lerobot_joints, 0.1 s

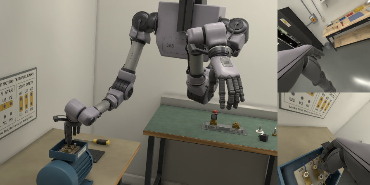R joints 10 9 74 -16 -111 135, 360 -431 219, 0 0 -100, -78 -63 0, 14, tips 15 32 125, 22 61 125, 5 61 125, -11 40 66, -27 38 59. L joints 42 -13 102 -36 -110 20, 565 263 600, 0 0 -100, -80 -61 0, 96, tips 15 12 123, 26 -105 124, 5 -106 125, -16 -106 122, -40 -102 103. Torso joints 719. Base. Camera 1638 436 883, -89 -37 -26, -40 91 7
{"right_j1.pos": 9.8, "right_j2.pos": 9.2, "right_j3.pos": 73.6, "right_j4.pos": -16.3, "right_j5.pos": -111.0, "right_j6.pos": 135.0, "right_grip.pos": 15, "right_thumb_x.pos": 15.3, "right_thumb_y.pos": 32.1, "right_thumb_z.pos": 124.6, "right_index_x.pos": 21.7, "right_index_y.pos": 61.4, "right_index_z.pos": 124.9, "right_middle_x.pos": 5.0, "right_middle_y.pos": 60.8, "right_middle_z.pos": 125.2, "right_ring_x.pos": -11.3, "right_ring_y.pos": 40.3, "right_ring_z.pos": 66.2, "right_little_x.pos": -27.1, "right_little_y.pos": 38.1, "right_little_z.pos": 59.2, "left_j1.pos": 41.7, "left_j2.pos": -12.8, "left_j3.pos": 101.9, "left_j4.pos": -36.3, "left_j5.pos": -109.7, "left_j6.pos": 20.2, "left_grip.pos": 100, "left_thumb_x.pos": 15.0, "left_thumb_y.pos": 12.0, "left_thumb_z.pos": 123.1, "left_index_x.pos": 25.9, "left_index_y.pos": -105.4, "left_index_z.pos": 124.4, "left_middle_x.pos": 5.0, "left_middle_y.pos": -106.2, "left_middle_z.pos": 125.3, "left_ring_x.pos": -16.1, "left_ring_y.pos": -106.3, "left_ring_z.pos": 121.7, "left_little_x.pos": -39.7, "left_little_y.pos": -102.0, "left_little_z.pos": 103.2, "t1.pos": 719.0, "forward.pos": 0.0, "left.pos": 0.0, "turn_left.pos": 0.0}

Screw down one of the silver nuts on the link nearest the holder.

{"right_j1.pos": 7.1, "right_j2.pos": 8.4, "right_j3.pos": 77.5, "right_j4.pos": -20.7, "right_j5.pos": -108.4, "right_j6.pos": 126.8, "right_grip.pos": 15, "right_thumb_x.pos": 15.1, "right_thumb_y.pos": 31.6, "right_thumb_z.pos": 124.4, "right_index_x.pos": 22.0, "right_index_y.pos": 61.9, "right_index_z.pos": 125.7, "right_middle_x.pos": 5.0, "right_middle_y.pos": 61.1, "right_middle_z.pos": 125.1, "right_ring_x.pos": -11.4, "right_ring_y.pos": 40.3, "right_ring_z.pos": 66.3, "right_little_x.pos": -26.7, "right_little_y.pos": 38.2, "right_little_z.pos": 59.3, "left_j1.pos": 41.7, "left_j2.pos": -12.8, "left_j3.pos": 102.0, "left_j4.pos": -36.3, "left_j5.pos": -109.7, "left_j6.pos": 20.2, "left_grip.pos": 100, "left_thumb_x.pos": 15.0, "left_thumb_y.pos": 11.9, "left_thumb_z.pos": 123.1, "left_index_x.pos": 25.9, "left_index_y.pos": -105.4, "left_index_z.pos": 124.4, "left_middle_x.pos": 5.0, "left_middle_y.pos": -106.2, "left_middle_z.pos": 125.3, "left_ring_x.pos": -16.1, "left_ring_y.pos": -106.3, "left_ring_z.pos": 121.7, "left_little_x.pos": -39.7, "left_little_y.pos": -102.0, "left_little_z.pos": 103.2, "t1.pos": 719.0, "forward.pos": -0.1, "left.pos": 0.0, "turn_left.pos": 0.0}
